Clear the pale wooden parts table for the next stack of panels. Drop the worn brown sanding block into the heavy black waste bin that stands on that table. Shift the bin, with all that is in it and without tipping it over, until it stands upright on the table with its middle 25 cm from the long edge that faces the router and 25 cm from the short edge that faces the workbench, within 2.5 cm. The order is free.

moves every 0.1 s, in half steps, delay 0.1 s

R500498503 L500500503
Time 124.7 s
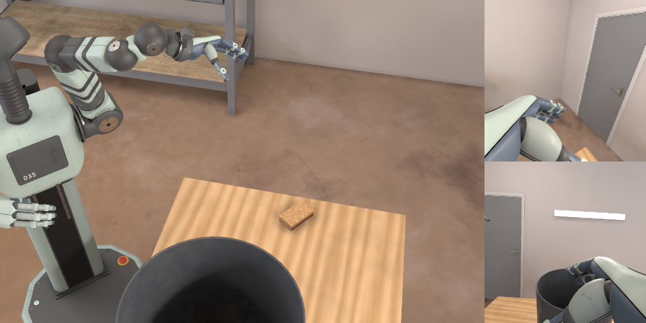C546 R392728435559559555580468449081t513490603i518589604m503590605r489590602e280731447 L493698514576556465458500409081t513510603i518411604m503411605r489410602e389705535

L502502504
L509508503506504503500
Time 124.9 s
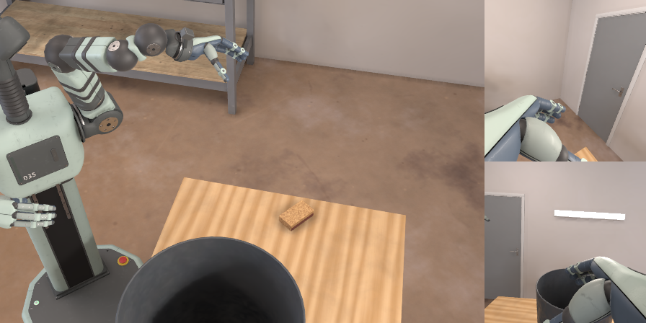C546 R392728435559559555580468449081t513490603i518589604m503590605r489590602e280731447 L493699514576556465458500409081t513510603i518411604m503411605r489410602e389705535

L524520501513510507500
L540536499517514511500
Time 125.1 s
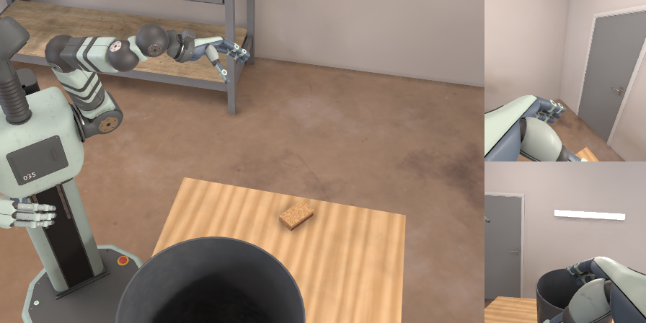C546 R392728435559559555580468449081t513490603i518589604m503590605r489590602e280731447 L495701514573559466455504411081t513510603i518411604m503411605r489410602e391704535

L554552496524520515500e547498503
L565568496533526518500e560498507
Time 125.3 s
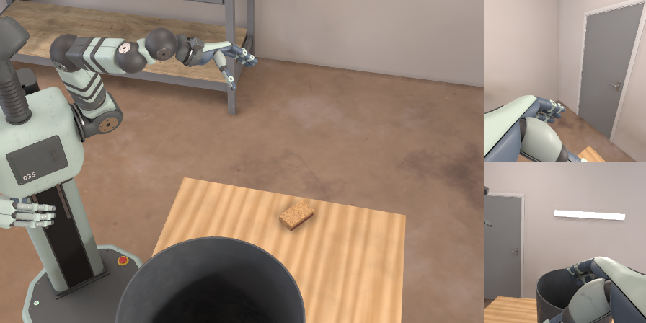C546 R392728435559559555580468449081t513490603i518589604m503590605r489590602e280731447 L501706513567566466448509415081t513510603i518411604m503411605r489410602e396704535

L573584496536532520500e567502508
L578600497540538522500e575508511
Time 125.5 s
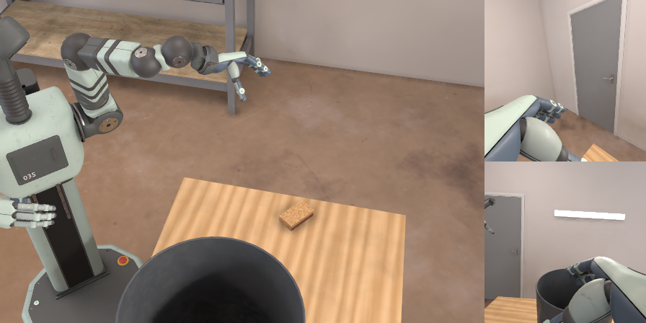C546 R392728435559559555580468449081t513490603i518589604m503590605r489590602e280731447 L509716512557576469438516423081t513510603i518411604m503411605r489410602e403704536

L579616498544544523500e584512514
R499498504 L581634500546550524500e589518516
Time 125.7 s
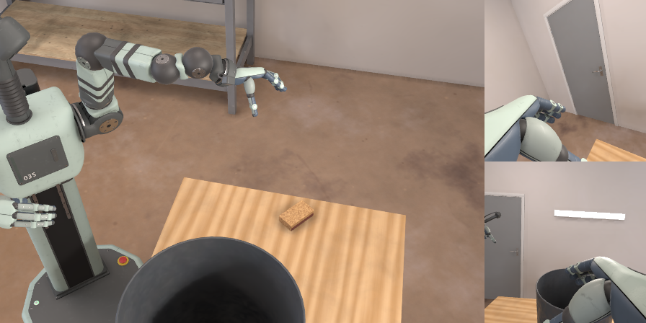C546 R392728435559559555580468449081t513490603i518589604m503590605r489590602e280731447 L518729512545585474424522438081t513510603i518411604m503411605r489410602e412705538

L576648504544554523500e595528519
L568660507542558523500e598538525
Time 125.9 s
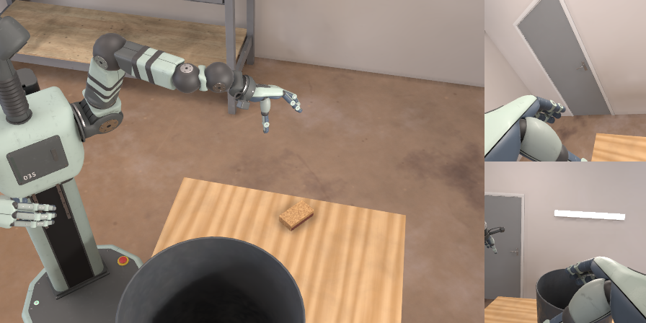C546 R392728435559559555580468449081t513490603i518589604m503590605r489590602e280731448 L526746512533593482412523459081t513510603i518411604m503411605r489410602e422708540

L560668510540560519500e598546528
L550672517536560515500e597554532
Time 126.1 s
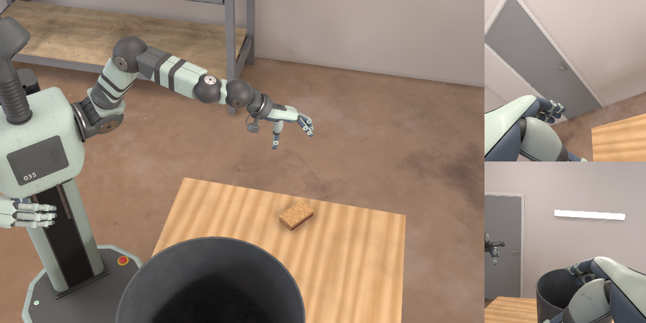C546 R392728436559559555580468449081t513490603i518589604m503590605r489590602e280731448 L533765513522597491403520484081t513510603i518411604m503411605r489410602e433713544

L537674522533560512500e593562536
L526672528530558506500e586570541
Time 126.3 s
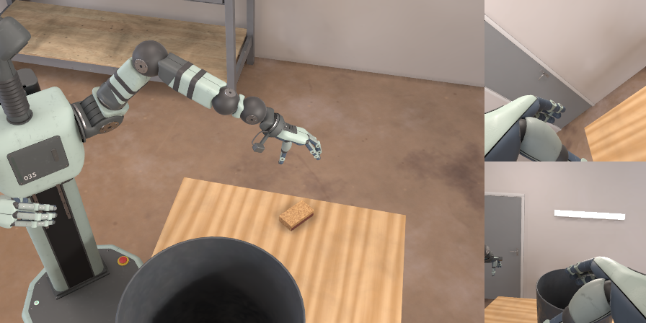C546 R393728436559559555580468449081t513490603i518589604m503590605r489590602e280731448 L538790517515599501402515515081t513510603i518411604m503411605r489410602e443720548

L516666532527556504500e579576545
L508658538523552500500e569580549
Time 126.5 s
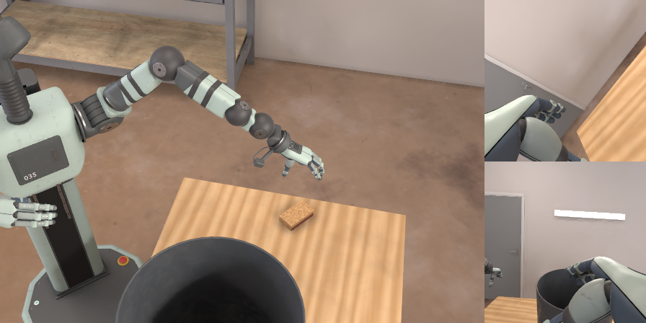C546 R393728436559559555580468449081t513490603i518589604m503590605r489590602e280731448 L540804520515599507406512531081t513510603i518411604m503411605r489410602e452728553

L500646544518544495500e558580550
L493636548518538493500e546580550
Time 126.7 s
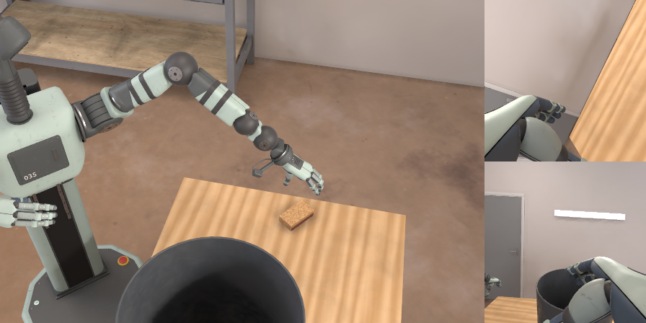C546 R393728436559559555580468449081t513490603i518589604m503590605r489590602e280731448 L541821524518598511413510548081t513510603i518411604m503411605r489410602e458737559

L488622550517534491500e536578552
L484608551515528490500e527572550
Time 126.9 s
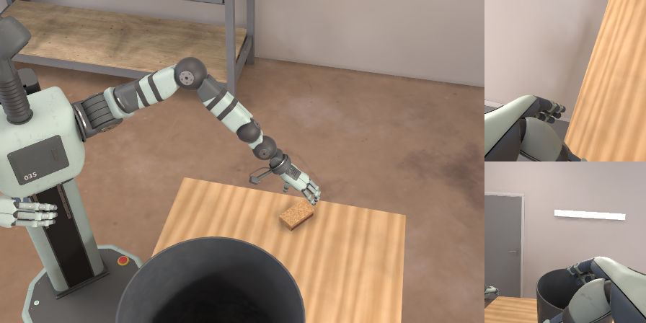C546 R393728436559559555580468449081t513490603i518589604m503590605r489590602e280731448 L540835530523596515420509559081t513510603i518411604m503410605r489410602e462745565

L483592553514522488500e518566548
L483578550514516488500e511560544
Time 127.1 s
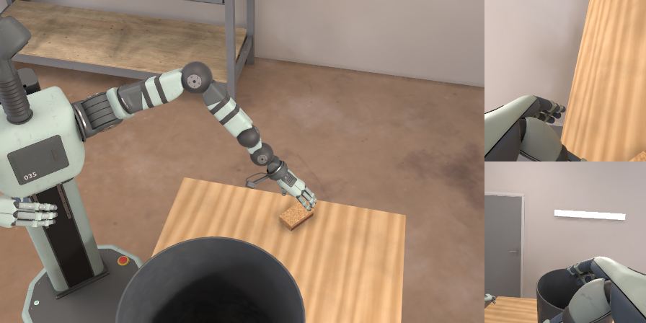C546 R393728436559559555580468449081t513490603i518589604m503590605r489590602e280731448 L539846536528594518426509567081t513510603i518411604m503411605r489410602e464753571

L481566546513512490500e506552537
L482552541511510491500e502542532
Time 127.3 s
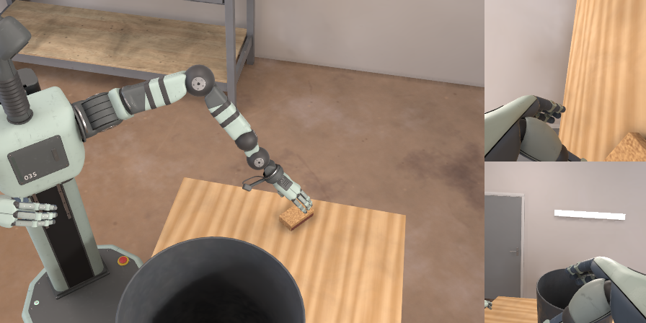C546 R393728436559559555580468449081t513490603i518589604m503590605r489590602e280731448 L537856543534591523430508571081t513510603i518411604m503411605r489410602e465758575

L485538536510508493500e501532525
L488526527507504493500e500524517
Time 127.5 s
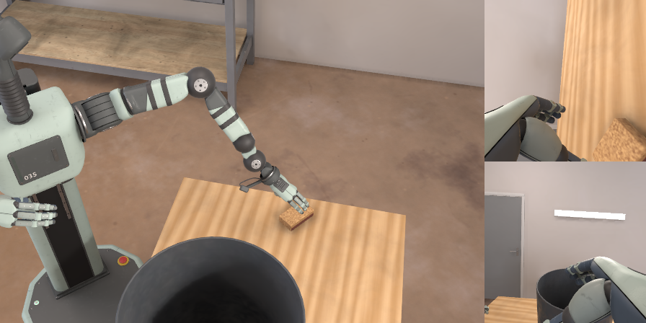C546 R393728436559559555580468449081t513490603i518589604m503590605r489590602e280731448 L536860546537590525432508573081t513510603i518411604m503411605r489410602e465762578

L490516519504502496500e499516513
hold
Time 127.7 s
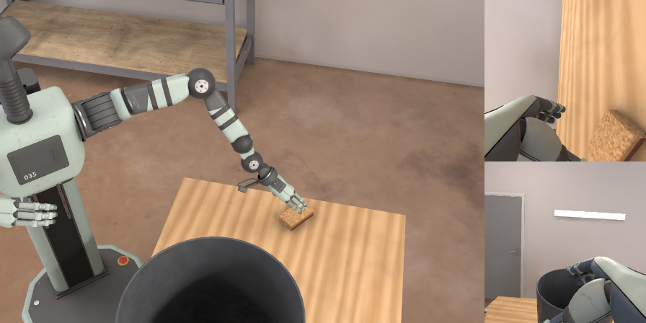C546 R393728436559559555580468449081t513490603i518589604m503590605r489590602e280731448 L535861547538589526433508574081t513510603i518411604m503411605r489410602e465764580

hold
hold
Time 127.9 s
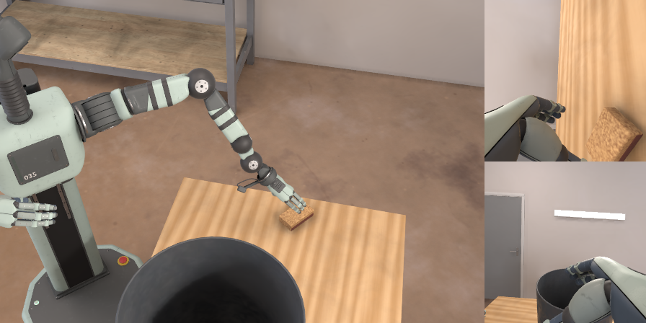C546 R393728436559559555580468449081t513490603i518589604m503590605r489590602e280731447 L535861548538589526433508574081t513510603i518411604m503411605r489410602e465764580

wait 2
L496494502
L494494503
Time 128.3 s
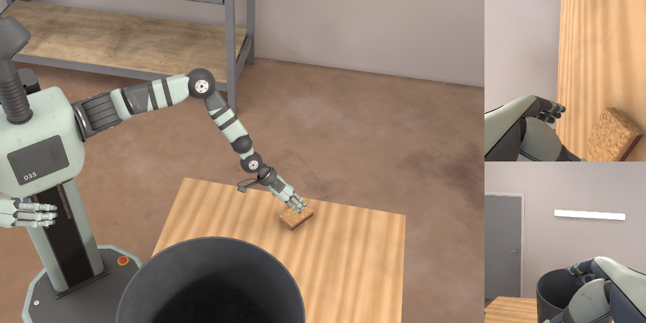C546 R393728436559559555580468449081t513490603i518589604m503590605r489590602e280731447 L535861548538589526433507574081t513510603i518411604m503411605r489410602e465764580

hold
hold
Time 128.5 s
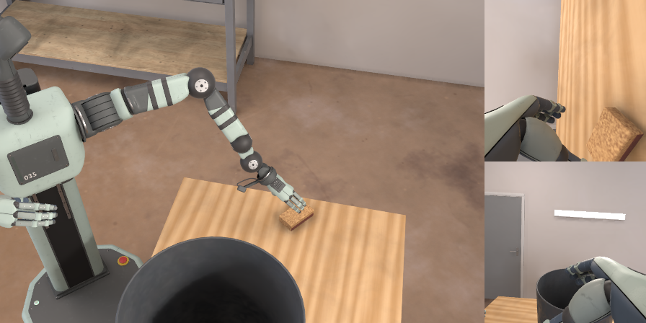C546 R393728436559559555580468449081t513490603i518589604m503590605r489590602e280731448 L535861548538589526433508574081t513510603i518411604m503411605r489410602e465763580

hold
L501508501t500497501i500501501m500501500r500501500
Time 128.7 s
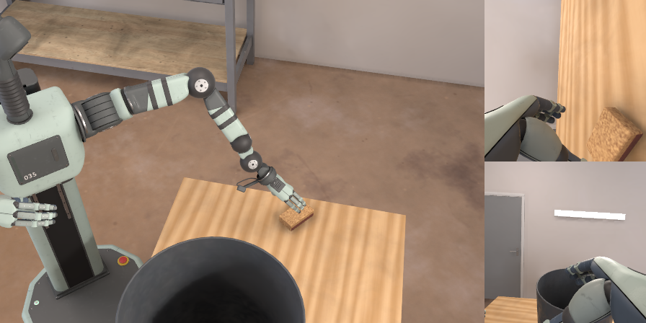C546 R393728436559559555580468449081t513490603i518589604m503590605r489590602e280731448 L535861548538589526433508574081t513510603i518411604m503411605r489410602e465764580

L504522504500502500500t500491503i500505502m500503501r500505500
L510538510500504500500t500498501i500502501m500503500r500503500
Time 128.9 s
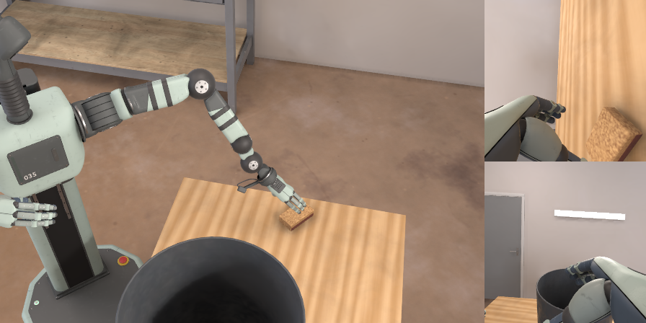C546 R393728436559559555580468449081t513490603i518589604m503590605r489590602e280731448 L535864548538589526433507574081t513507604i518413605m503412605r490412602e465766580

L514550511t500494501i500504501m500503500r500504500
L516558512501504499500t500501500i500499500m500499500r500501500
